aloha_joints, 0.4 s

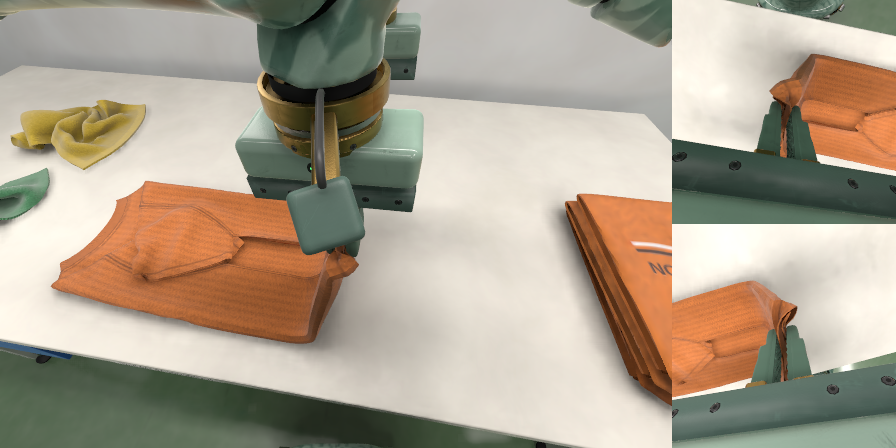R joints 122 12 -89 80 -120 129 34, 527 -38 1020, -3 -9 -100, -19 -98 9, 8. L joints 125 15 -82 117 147 -106 126, 350 -7 1019, -2 -9 -100, 20 98 -9, 8. Torso joints 211. Base. Head 0 52. Camera 199 0 1236, 62 0 -79, 0 -100 0
[2.180, 0.270, -1.427, 2.044, 2.572, -1.851, 2.191, 0.07, 2.124, 0.203, -1.552, 1.389, -2.099, 2.245, 0.598, 0.07, 0.211, 0.000, 0.000, 0.000, -0.001, 0.908]

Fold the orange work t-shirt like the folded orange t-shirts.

[2.202, 0.329, -1.410, 2.060, 2.617, -1.867, 2.167, 0.04, 2.162, 0.137, -1.569, 1.303, -2.087, 2.271, 0.558, 0.04, 0.211, 0.000, 0.000, 0.000, -0.003, 0.908]
